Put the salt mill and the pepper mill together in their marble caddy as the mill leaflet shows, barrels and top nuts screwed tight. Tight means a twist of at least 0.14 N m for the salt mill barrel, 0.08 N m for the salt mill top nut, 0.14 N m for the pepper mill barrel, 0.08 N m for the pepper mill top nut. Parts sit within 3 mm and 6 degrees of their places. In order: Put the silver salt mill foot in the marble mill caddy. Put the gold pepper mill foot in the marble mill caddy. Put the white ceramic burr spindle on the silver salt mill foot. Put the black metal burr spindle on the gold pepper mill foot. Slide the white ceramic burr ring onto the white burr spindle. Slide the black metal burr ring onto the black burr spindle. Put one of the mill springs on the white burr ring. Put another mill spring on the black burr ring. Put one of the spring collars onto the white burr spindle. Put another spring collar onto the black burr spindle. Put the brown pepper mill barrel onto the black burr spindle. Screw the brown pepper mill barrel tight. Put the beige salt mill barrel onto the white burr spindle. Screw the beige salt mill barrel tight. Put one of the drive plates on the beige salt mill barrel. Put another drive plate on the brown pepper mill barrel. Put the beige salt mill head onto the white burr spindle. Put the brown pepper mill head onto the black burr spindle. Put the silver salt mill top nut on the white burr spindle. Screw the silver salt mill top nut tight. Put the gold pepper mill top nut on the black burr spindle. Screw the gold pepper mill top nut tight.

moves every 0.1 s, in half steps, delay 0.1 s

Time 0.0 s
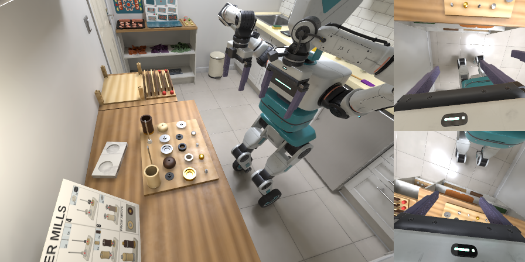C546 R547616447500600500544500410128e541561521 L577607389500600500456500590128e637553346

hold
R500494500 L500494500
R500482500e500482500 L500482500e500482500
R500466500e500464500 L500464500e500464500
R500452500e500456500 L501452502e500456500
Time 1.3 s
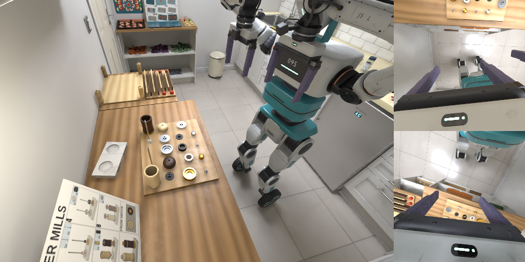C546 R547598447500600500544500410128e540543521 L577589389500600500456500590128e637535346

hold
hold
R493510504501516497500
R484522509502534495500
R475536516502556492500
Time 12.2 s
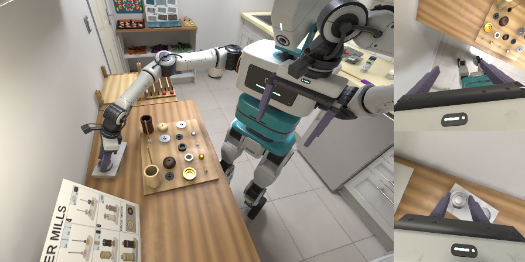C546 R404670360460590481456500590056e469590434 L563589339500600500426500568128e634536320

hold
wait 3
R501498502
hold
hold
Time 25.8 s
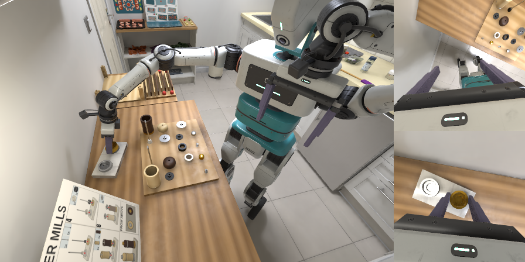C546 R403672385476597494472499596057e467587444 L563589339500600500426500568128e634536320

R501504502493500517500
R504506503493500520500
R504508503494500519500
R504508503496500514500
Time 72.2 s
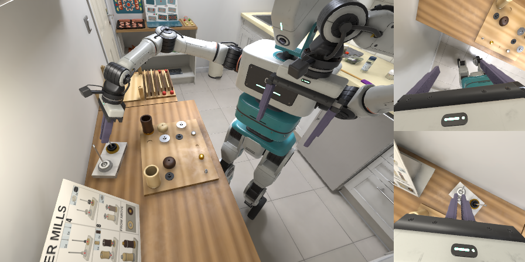C546 R414634363464590476447501585011e468571448 L563589339500600500426500568128e634536320

R478492494
hold
R500500500499500503500
hold
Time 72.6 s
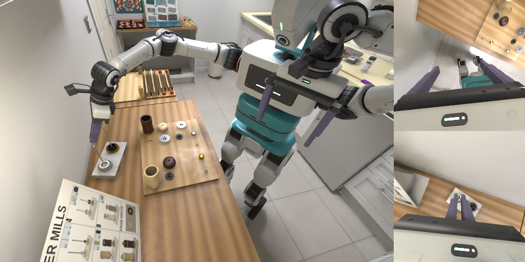C546 R408632361461590481455500589011e470571441 L563589339500600500426500568128e634536320

R500500500500500500500
hold
hold
hold
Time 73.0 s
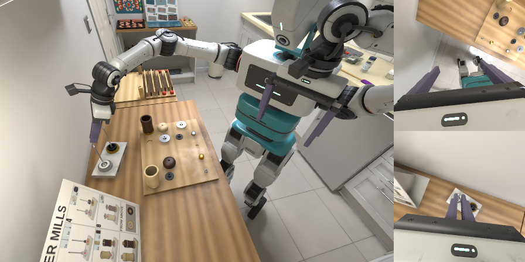C546 R408632361460590480456500590011e470571441 L563589339500600500426500568128e634536320

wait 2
R491502496
R483504493
R484508491
R487510493
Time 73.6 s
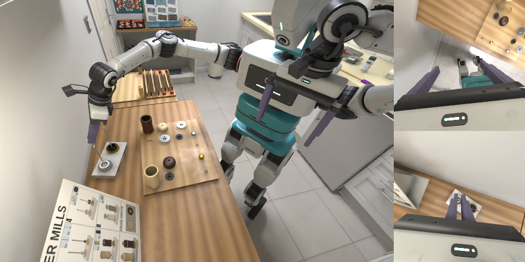C546 R405633361461590481455500590011e470571439 L563589339500600500426500568128e634536320

R492512498
R497516499
R499528498
R500544500
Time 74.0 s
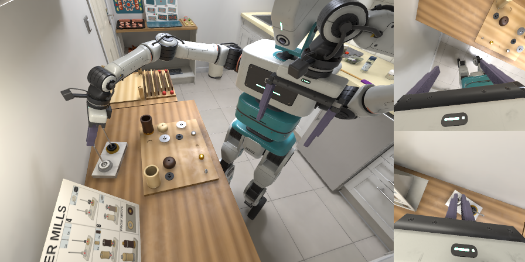C546 R404636360461590480456500590011e470573437 L563589339500600500426500568128e634536320

R500566500
R500584500
R500598500
R500602500
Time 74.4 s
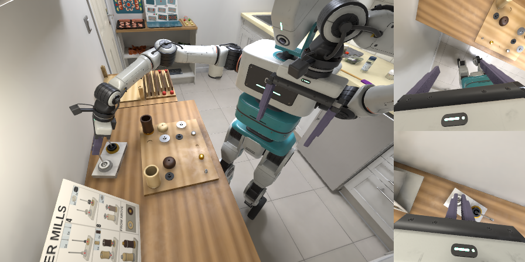C546 R404651360461590481456500590011e469579437 L563589339500600500426500568128e634536320

R500578500
R500548500
R500528500
R500522500
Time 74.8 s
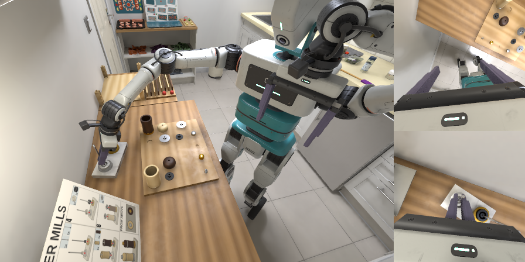C546 R404667360461590480456500590011e469587435 L563589339500600500426500568128e634536320

hold
hold
hold
R500504500500500500518
hold
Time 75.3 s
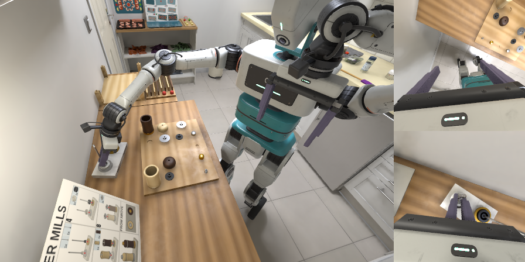C546 R404668360460590480455500590011e469589435 L563589339500600500426500568128e634536320

hold
hold
R501498502
R515494508500498500500
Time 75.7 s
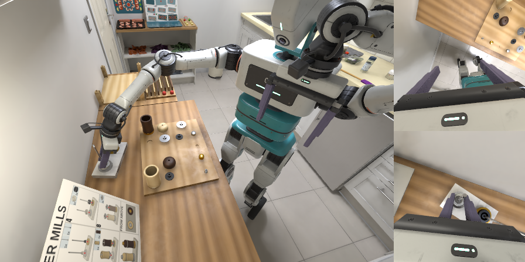C546 R404669360460590480455500590029e469589435 L563589339500600500426500568128e634536320

R533488514500496500504e491472534
R559484520500492500500
R580482525502490499500
R597484523501488497500
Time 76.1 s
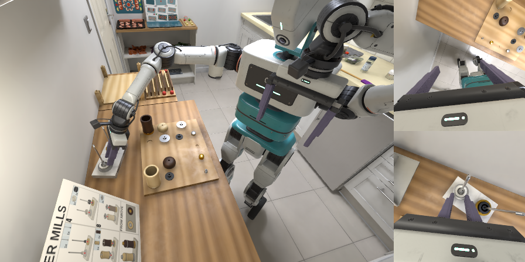C546 R416666364461590478451500587033e467582446 L563589339500600500426500568128e634536320

R603486514501486497500
R608494505502486499500
R609498495500486500500
R609500491499486498500e503484501
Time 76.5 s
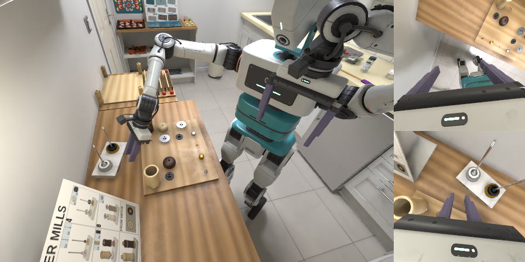C546 R436664365463590475443499582033e466578453 L563589339500600500426500568128e634536320

R608500489501484497500
R610502488502484499500
R610500488502486499500
R609502491502486499500
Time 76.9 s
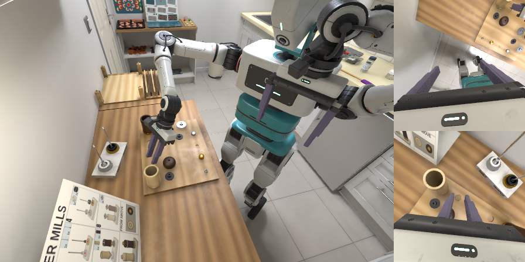C546 R460664363466590471434500575033e467576451 L563589339500600500426500568128e634536320

R608502489499484498500e508492464
R610502488499484498500e510490456
R608500489502486499500e513494445
R608500489502486499500e514500442
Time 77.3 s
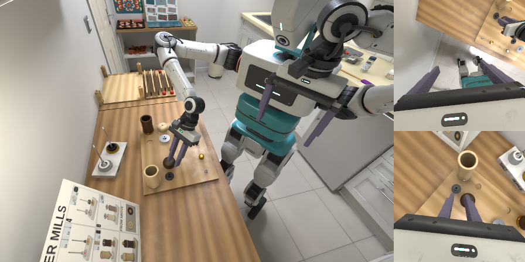C546 R487664360470590467425500566033e469574440 L563589339500600500426500568128e634536320

R608502489499486498500e519498439
R604502491499486498500
R595500491500486500500
R573500492502490499500
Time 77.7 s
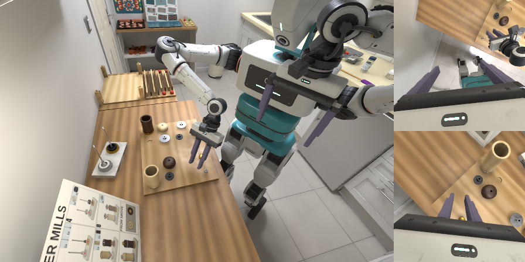C546 R509664358474590464419500558033e474574426 L563589339500600500426500568128e634536320

R548502496502494499500
R524500498499496498500
hold
hold
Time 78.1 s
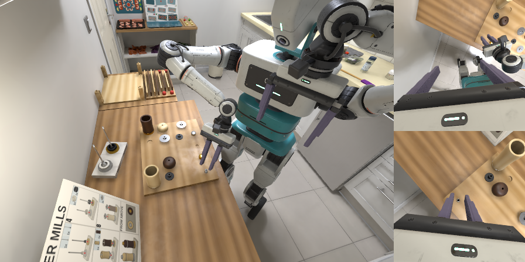C546 R516664357475590463417500556033e476575422 L563589339500600500426500568128e634536320

hold
hold
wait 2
R500512500
R500524500
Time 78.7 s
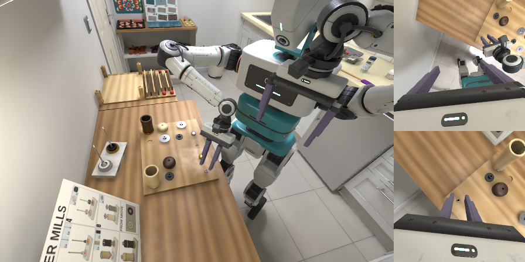C546 R516664357476590463417500556033e476575422 L563589339500600500426500568128e634536320

R503538501e504518486
R503544501
R501540502
R500528500
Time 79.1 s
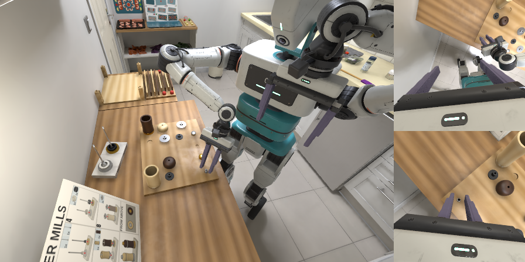C546 R516671357476590463417500556033e476579420 L563589339500600500426500568128e634536320

R500514500
hold
hold
R500500500500500500467
hold
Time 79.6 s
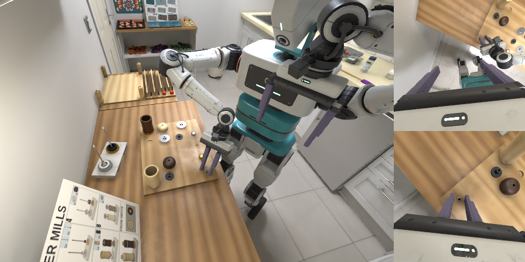C546 R516675358476590463417500556033e476582419 L563589339500600500426500568128e634536320

hold
hold
hold
hold
hold
